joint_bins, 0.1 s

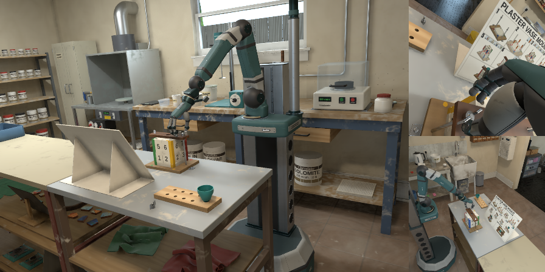R joints 25 3 132 8 -1, 469 -173 997, 0 0 -100, 91 -41 0, 38, tips 10 21 124, 24 73 126, 6 74 125. Torso joints 612. Base. Camera 1555 731 1346, -79 -56 -26, -56 82 -8

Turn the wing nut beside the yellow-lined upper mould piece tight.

127 132 123 129 129 110 129 127 128 128 128 128 128 128 128 128 128 128 128
